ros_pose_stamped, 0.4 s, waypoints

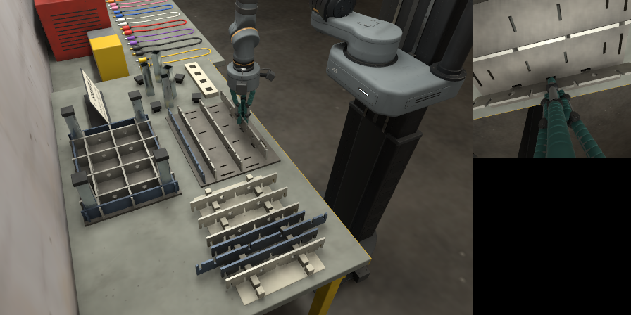R 391 -161 54, 0 0 -100, 50 -87 0, 11. Base. Camera 806 684 783, -30 -65 -70, -91 42 0
pose: {position: {x: 0.3906, y: -0.1606, z: 0.0538}, orientation: {x: -0.967, y: -0.256, z: -0.002, w: 0.001}}
gripper: {position: 0.0111}
base: {forward: 0.0000, left: 0.0000, turn_left: 0.000}

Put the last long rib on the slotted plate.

pose: {position: {x: 0.3905, y: -0.1592, z: 0.0529}, orientation: {x: -0.967, y: -0.256, z: -0.003, w: 0.001}}
gripper: {position: 0.0004}
